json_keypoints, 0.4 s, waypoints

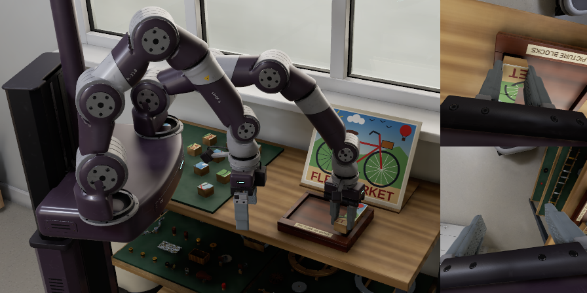R 343 -74 251, 0 0 -100, 0 100 0, 94. L 553 179 64, -1 0 -100, -93 37 1, 35. Base. Camera 585 -1274 1085, -21 85 -48, 98 21 -6
{"right": {"points": [342.7, -74.4, 370.7, 342.5, -131.5, 250.8, 342.5, -17.5, 250.7]}, "left": {"points": [553.6, 179.3, 184.4, 526.9, 189.3, 64.6, 578.2, 169.2, 64.1]}, "base": [0.0, 0.0, 0.000]}

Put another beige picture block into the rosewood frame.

{"right": {"points": [342.4, -74.4, 370.8, 342.4, -131.5, 250.8, 342.3, -17.5, 250.7]}, "left": {"points": [555.9, 178.8, 168.9, 533.2, 187.4, 49.0, 577.1, 170.2, 48.7]}}
